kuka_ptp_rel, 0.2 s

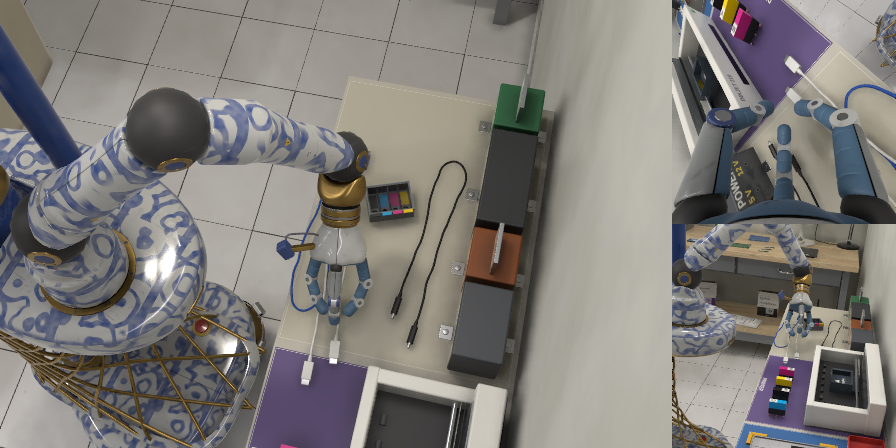R joints -22 36 20 110 -57 71 -32, 462 99 80, 22 -67 -71, -24 67 -70, 28, tips 0 -22 147, 19 11 147, -19 11 147. Torso joints 507. Base. Camera 679 -269 1303, -21 37 -90, 91 41 -4

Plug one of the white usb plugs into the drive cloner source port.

PTP_REL {A1 1.68, A2 1.47, A3 0.65, A4 0.49, A5 -2.04, A6 -0.92, A7 1.29}
GRIP(28.1)
